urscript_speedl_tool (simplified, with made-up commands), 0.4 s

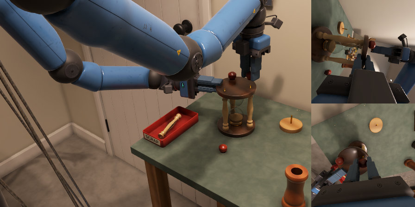R 214 520 958, 0 100 0, 60 0 -80, 24. L 126 572 1001, 90 0 -44, 0 -100 0, 13. Base. Camera 718, -6 52 85, 99 12 0

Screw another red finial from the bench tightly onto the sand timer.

right: speedl(in_tool([0.001, -0.001, 0.033, 0.00, 0.00, 0.00]), a=5)
right: rq_move(254)
left: speedl(in_tool([0.000, 0.000, 0.000, 0.00, 0.00, 0.00]), a=5)
left: rq_move(254)
set_base([0.000, 0.000, 0.000])
